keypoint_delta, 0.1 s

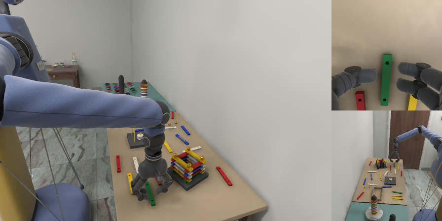R -23 607 551, 0 100 0, -95 0 -33, 32, tips 0 -27 159, 15 27 161, -15 27 160. Base. Camera 644, 2 40 92, 100 -5 0

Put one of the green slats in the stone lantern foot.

R498524503493499499505500502t500502500i500495500m500495500 B500500500
